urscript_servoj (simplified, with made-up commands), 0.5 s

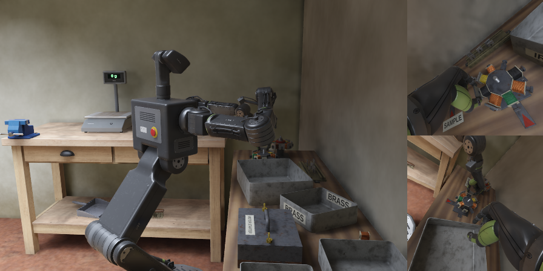R joints 89 95 -66 132 101 -71 10, 339 -312 214, -1 0 -100, 87 50 -1, 13, tips 15 27 124, 15 67 126, 7 43 74, -10 40 66, -21 39 60. L joints 89 1 -92 72 73 -54 30, 525 -162 99, -1 -1 -100, -67 74 0, 14, tips 13 -27 123, 14 -69 125, 7 -45 63, -10 -43 56, -22 -42 51. Torso joints 372. Base. Camera -909 -1302 562, 65 73 -21, 74 -67 -2
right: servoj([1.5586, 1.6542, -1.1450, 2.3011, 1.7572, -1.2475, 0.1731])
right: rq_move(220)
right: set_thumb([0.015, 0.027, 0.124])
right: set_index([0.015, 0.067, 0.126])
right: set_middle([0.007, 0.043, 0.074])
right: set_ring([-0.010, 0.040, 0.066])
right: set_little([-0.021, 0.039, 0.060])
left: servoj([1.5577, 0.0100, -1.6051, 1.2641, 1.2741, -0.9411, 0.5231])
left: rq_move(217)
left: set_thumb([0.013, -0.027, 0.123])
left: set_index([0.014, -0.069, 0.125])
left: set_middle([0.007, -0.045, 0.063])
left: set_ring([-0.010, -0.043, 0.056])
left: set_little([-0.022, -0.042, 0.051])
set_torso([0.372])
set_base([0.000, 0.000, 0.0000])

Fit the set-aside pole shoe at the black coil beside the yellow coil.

right: servoj([1.5597, 1.6546, -1.1441, 2.3037, 1.7573, -1.2483, 0.1753])
right: set_index([0.016, 0.067, 0.126])
right: set_little([-0.022, 0.039, 0.060])
left: servoj([1.5803, 0.0090, -1.5913, 1.2722, 1.2810, -0.9685, 0.5253])
left: rq_move(226)
left: set_thumb([0.015, -0.031, 0.124])
left: set_index([0.015, -0.064, 0.125])
left: set_middle([0.007, -0.044, 0.075])
left: set_ring([-0.010, -0.040, 0.066])
left: set_little([-0.021, -0.039, 0.059])
set_base([0.000, 0.000, 0.0004])
